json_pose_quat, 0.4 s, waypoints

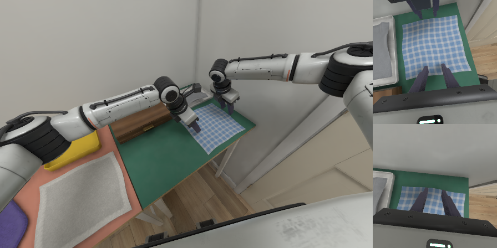R 585 -327 829, 16 -41 -90, -93 -36 0, 44. L 507 -131 828, 16 -41 -90, -93 -37 0, 44. Base. Head -12 48. Camera 147 -16 1261, 65 -14 -74, -21 -98 0
{"right": {"position": [0.585, -0.327, 0.829], "rotation": [0.130, 0.803, -0.551, 0.186], "gripper": 0.044}, "left": {"position": [0.507, -0.131, 0.828], "rotation": [0.127, 0.805, -0.548, 0.187], "gripper": 0.044}, "base": [0.000, 0.000, 0.000], "head": [-0.209, 0.839]}

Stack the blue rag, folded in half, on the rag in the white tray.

{"right": {"position": [0.585, -0.330, 0.798], "rotation": [0.124, 0.807, -0.546, 0.187]}, "left": {"position": [0.505, -0.135, 0.798], "rotation": [0.127, 0.810, -0.542, 0.184]}, "head": [-0.211, 0.839]}
